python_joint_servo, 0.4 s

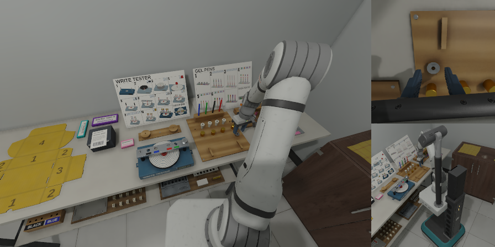R joints 19 33 110 0 37 -38, 535 -162 903, 0 0 -100, -34 94 0, 42. Torso joints 514. Base. Camera 3 150 1544, 68 0 -74, 0 -100 0
arm.servo_j([0.328, 0.572, 1.926, -0.003, 0.640, -0.671])
arm.gripper.move(0.042)
torso.move(0.514)
base.move(0.000, 0.000, 0.000)

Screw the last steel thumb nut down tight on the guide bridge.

arm.servo_j([0.326, 0.625, 1.929, -0.005, 0.584, -0.588])
